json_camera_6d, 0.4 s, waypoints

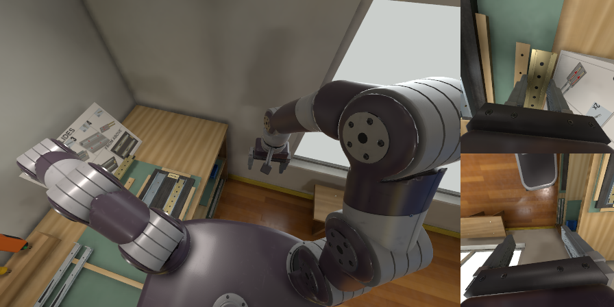R 121 44 639, 0 56 83, -99 -12 8, 94. L -570 180 846, -2 55 83, -96 -25 14, 39. Base. Camera 888, 0 -56 -83
{"right": {"position": [0.121, 0.044, 0.639], "rotation": [-0.146, 0.821, -0.552, -0.989, -0.121, 0.082], "gripper": 0.094}, "left": {"position": [-0.570, 0.180, 0.846], "rotation": [-0.285, 0.797, -0.532, -0.958, -0.246, 0.144], "gripper": 0.039}, "base": [0.000, 0.000, 0.000]}

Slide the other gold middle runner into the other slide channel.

{"right": {"position": [0.121, 0.044, 0.640], "rotation": [-0.146, 0.821, -0.552, -0.989, -0.121, 0.081], "gripper": 0.094}, "left": {"position": [-0.456, 0.102, 0.890], "rotation": [-0.243, 0.808, -0.537, -0.970, -0.206, 0.128], "gripper": 0.033}, "base": [0.000, 0.000, 0.000]}
